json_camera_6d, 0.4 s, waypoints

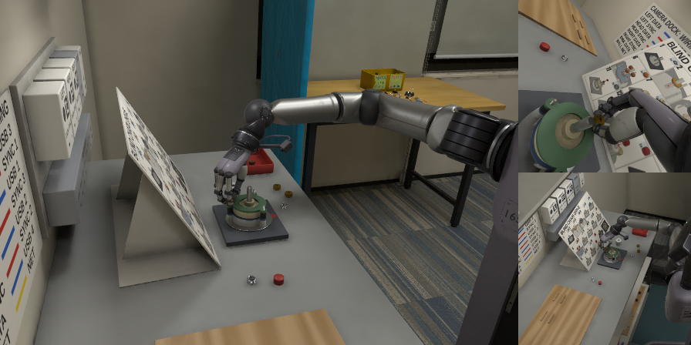R -63 58 964, -9 93 35, -59 23 -77, 9, tips 11 28 103, 22 49 106, 5 51 105, -8 34 51. Base. Camera 546, 4 -90 -43
{"arm": {"position": [-0.063, 0.058, 0.964], "rotation": [0.800, 0.279, -0.531, -0.593, 0.232, -0.771], "gripper": 0.009, "thumb": [0.011, 0.028, 0.103], "index": [0.022, 0.049, 0.106], "middle": [0.005, 0.051, 0.105], "ring": [-0.008, 0.034, 0.051]}, "base": [0.000, 0.000, 0.000]}

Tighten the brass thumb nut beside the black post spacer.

{"arm": {"position": [-0.062, 0.058, 0.963], "rotation": [0.110, 0.432, -0.895, -0.983, -0.089, -0.163], "gripper": 0.000, "thumb": [0.017, 0.046, 0.097], "index": [0.018, 0.038, 0.101], "middle": [0.005, 0.041, 0.100], "ring": [-0.008, 0.034, 0.049]}, "base": [0.000, 0.000, 0.000]}
